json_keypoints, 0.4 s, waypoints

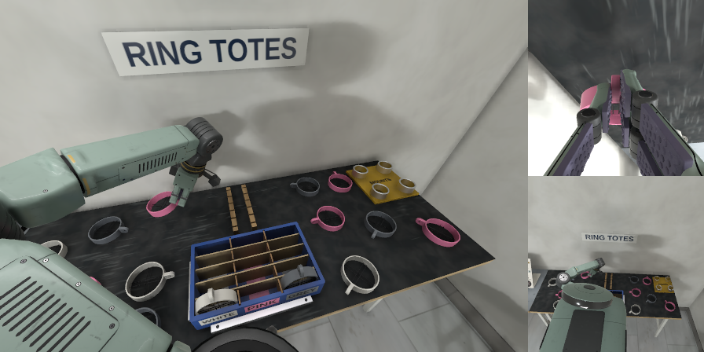R 713 139 103, 13 46 -88, -97 26 -1, 7. Base. Head -13 40. Camera 238 -19 550, 75 -17 -64, -22 -97 0
{"arm": {"points": [696.3, 84.0, 208.0, 725.8, 135.9, 103.0, 699.3, 143.1, 102.7]}, "base": [0.0, 0.0, 0.000], "head": [-0.226, 0.699]}

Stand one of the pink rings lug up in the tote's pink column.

{"arm": {"points": [627.7, 77.2, 289.1, 645.5, 80.0, 170.0, 629.4, 91.8, 169.6]}, "base": [0.0, -0.2, 0.000]}
